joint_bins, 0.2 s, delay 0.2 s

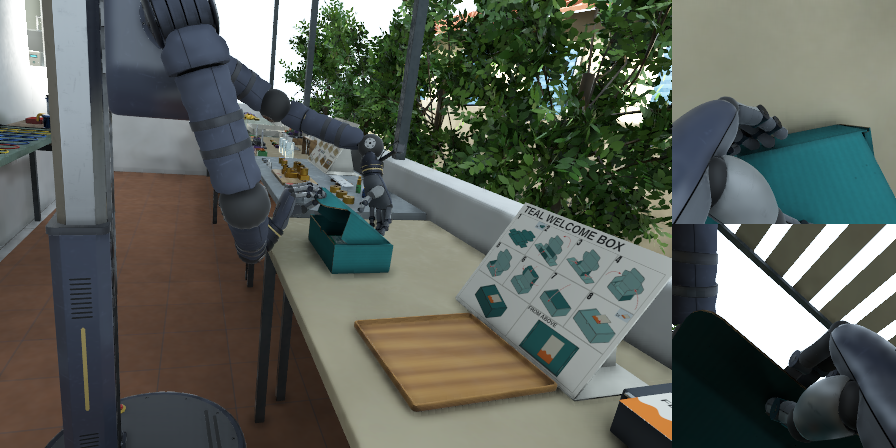R joints 20 6 -90 61 -114 -103 114, 425 22 969, 98 -4 18, -18 13 98, 0, tips 16 41 124, 22 54 126, 4 52 125, -12 50 122, -29 51 110. L joints 61 15 -78 53 89 -62 52, 574 0 910, -56 -57 -60, -73 -1 69, 80, tips 15 1 125, 21 -94 126, 4 -94 126, -12 -99 121, -27 -97 106. Torso joints 826. Base. Camera 35 -1048 1234, 37 89 -28, 93 -35 11

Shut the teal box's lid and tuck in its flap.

128 128 128 128 128 128 128 0 128 128 128 128 127 128 128 128 128 128 128 128 128 128 128 128 128 128 127 129 127 127 212 128 128 128 128 128 128 128 128 128 128 129 128 127 128 128 128 128 128 128
